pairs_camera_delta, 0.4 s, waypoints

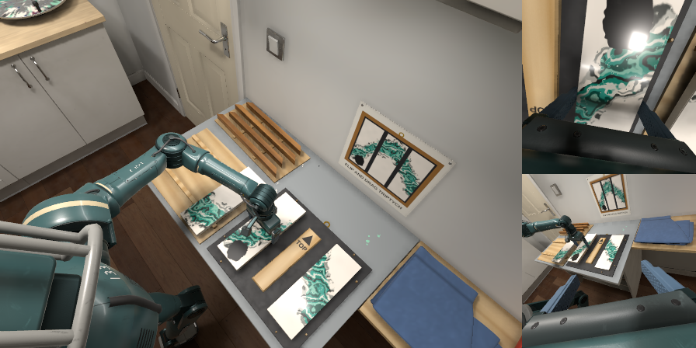R 77 488 458, 24 -44 87, 94 34 -9, 110. L 7 181 982, 0 56 83, -65 -63 42, 103. Base. Camera 958, -1 -56 -83

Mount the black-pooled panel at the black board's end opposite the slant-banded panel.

R: position x=+0 y=+0 z=+0 | L: position x=+0 y=+3 z=+3 grip=-10 | base forward=+0 left=+0 turn_left=+0.0
